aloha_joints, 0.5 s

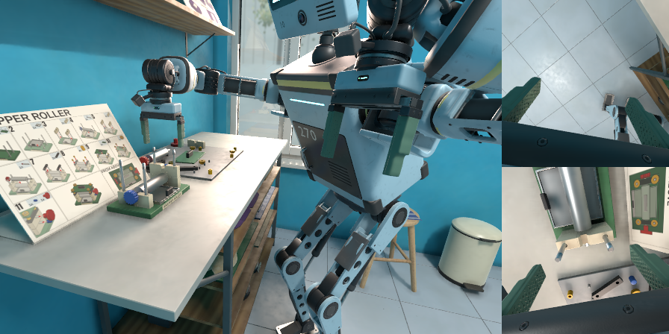R joints 124 36 -89 89 -85 95 2, 557 -194 168, 0 0 -100, 79 -62 0, 110. L joints 139 85 -78 133 102 -109 48, 350 394 267, 19 8 -98, 1 -100 -8, 110. Torso joints 387. Base. Camera 643 670 370, -39 -86 -32, -91 40 4
[2.427, 1.492, -1.359, 2.315, 1.785, -1.897, 0.839, 1.00, 2.167, 0.625, -1.545, 1.561, -1.489, 1.663, 0.035, 1.00, 0.387, 0.000, 0.000, 0.000]

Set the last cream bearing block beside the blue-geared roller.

[2.427, 1.493, -1.359, 2.314, 1.785, -1.898, 0.838, 1.00, 2.178, 0.897, -1.499, 1.744, -1.479, 1.718, -0.301, 0.85, 0.386, 0.000, 0.000, 0.000]
